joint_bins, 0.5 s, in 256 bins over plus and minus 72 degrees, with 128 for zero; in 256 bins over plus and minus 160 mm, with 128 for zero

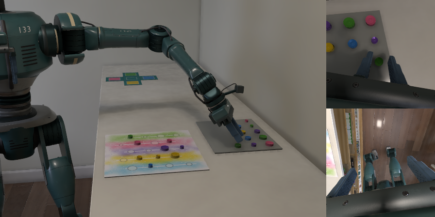R joints 113 28 -85 112 -65 96 -94, 347 -61 281, 0 0 -100, 0 -100 0, 110. L joints 88 79 -110 78 -121 48 67, 487 645 45, 38 44 -82, 75 -66 0, 34. Torso joints 420. Base. Camera 1334 -53 510, -85 42 -33, 45 90 0

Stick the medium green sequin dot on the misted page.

128 128 128 128 128 128 128 255 124 126 127 126 126 124 132 79 128 128 128 128
